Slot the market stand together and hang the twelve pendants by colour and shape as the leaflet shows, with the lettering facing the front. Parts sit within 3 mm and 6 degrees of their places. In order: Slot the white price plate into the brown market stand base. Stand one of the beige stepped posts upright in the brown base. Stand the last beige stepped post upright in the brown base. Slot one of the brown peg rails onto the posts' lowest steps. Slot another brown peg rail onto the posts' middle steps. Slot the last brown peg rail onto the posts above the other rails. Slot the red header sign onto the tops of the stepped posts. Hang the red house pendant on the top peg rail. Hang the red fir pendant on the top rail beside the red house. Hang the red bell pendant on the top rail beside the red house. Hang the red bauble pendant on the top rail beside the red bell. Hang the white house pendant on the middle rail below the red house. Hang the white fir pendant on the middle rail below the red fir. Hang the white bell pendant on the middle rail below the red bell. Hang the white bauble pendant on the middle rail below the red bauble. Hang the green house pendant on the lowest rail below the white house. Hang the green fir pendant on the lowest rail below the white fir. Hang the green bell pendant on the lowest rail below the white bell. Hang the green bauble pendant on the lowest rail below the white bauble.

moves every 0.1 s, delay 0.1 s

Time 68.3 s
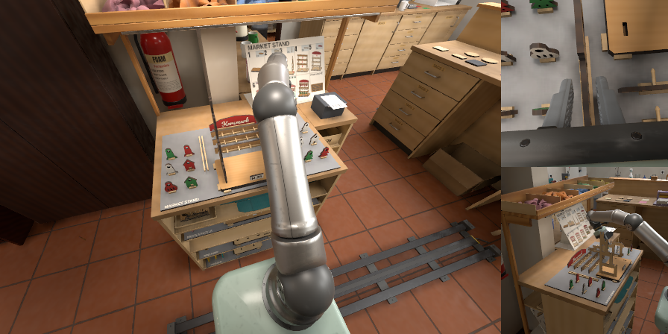C550 R535620401516583446404500472024e515559343

R501510496495500499500
R501505498
R500502499
hold
R499500500500500500476
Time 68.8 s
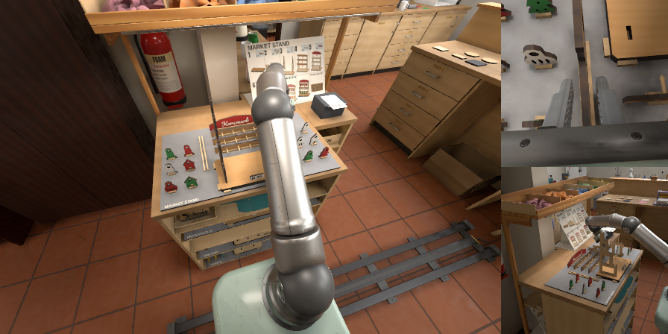C550 R535625399518578440404500472024e514563346

hold
hold
hold
hold
hold
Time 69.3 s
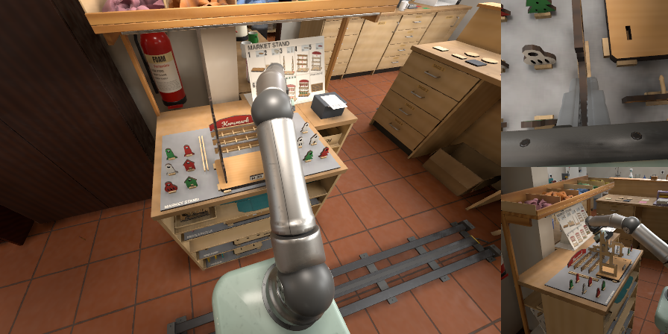C550 R535625399518578440404500472005e514563346

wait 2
R501494498503500501500
R501488497507500502500
R502482495512500503500
R502479494515500504500
R501478491517500505500e500461464
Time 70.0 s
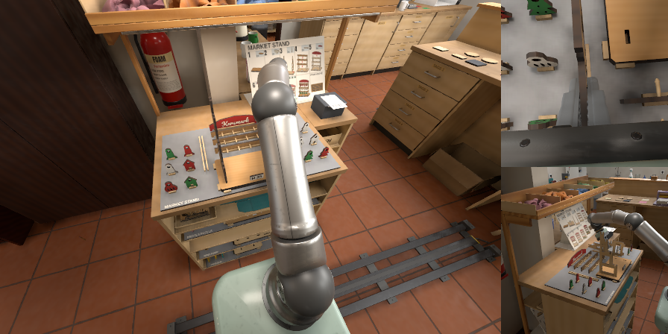C550 R536621397515584448404500472006e515555339

R499482490517500505500
R499484490516500505500
R500483490516500505500
R499483490517500505500
R498483490517500504500
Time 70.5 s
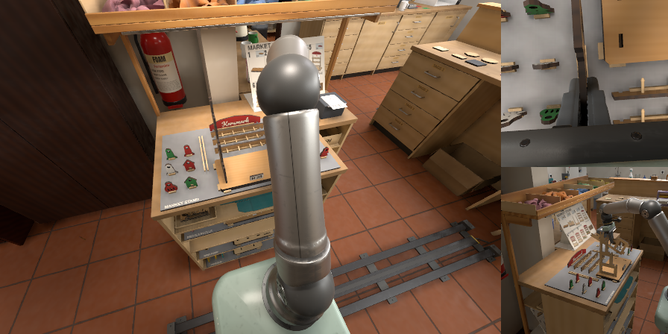C550 R536611392506597477404500472006e517536318

R498484490517501505500
R498485490516501505500
R498488488516501506500
R497491488516501507500
R496494487516501507500
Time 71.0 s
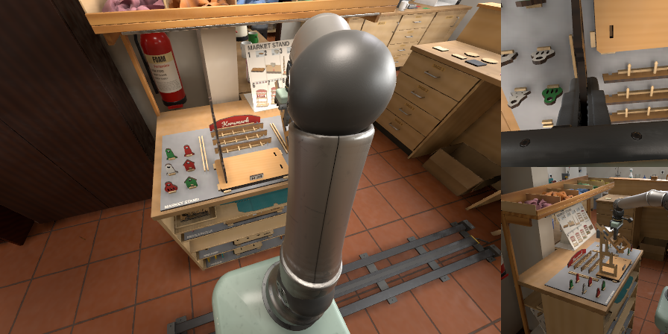C550 R535603386496600509404499473006e524524293

R496497486515502507500
R495498485515502508500
R496498485515502509500
R496499485515502508500
R496499486515502508500
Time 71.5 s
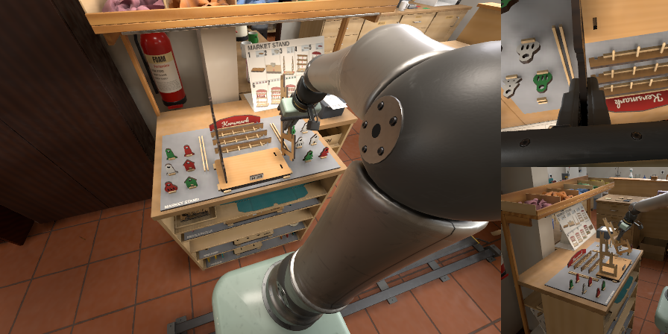C550 R532601378483591539404492475006e534520270

R495499488516501508500
R496500491516501508500
R497503495515500506500
R499505499514500505500
R500505501511500504500
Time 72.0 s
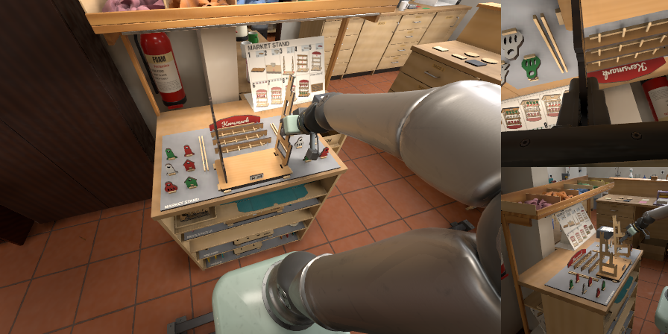C550 R530601373472572564404487474006e545522253

R500504501507500502500
R500502501504500501500
R500501500
hold
hold
